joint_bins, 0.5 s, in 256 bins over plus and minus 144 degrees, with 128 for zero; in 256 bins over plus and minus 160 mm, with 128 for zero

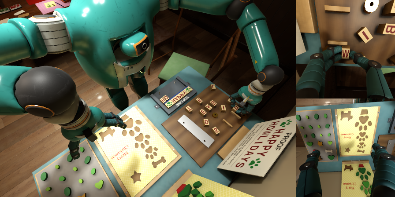R joints 113 90 -91 121 111 -86 -38, 371 -289 265, 0 0 -100, 0 100 0, 126, tips 0 -75 146, 12 74 147, -12 74 147. L joints 86 55 -91 69 -82 69 -149, 564 290 39, 0 0 -100, -100 -1 0, 17, tips 0 17 146, 12 -17 147, -12 -17 147. Torso joints 478. Base. Camera 557 -248 664, -43 32 -85, 63 78 -3

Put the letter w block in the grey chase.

128 128 128 128 128 128 128 255 128 128 128 128 128 128 128 128 128 129 129 128 129 128 129 128 3 128 123 126 128 129 127 128 129 127 128 128 128 128
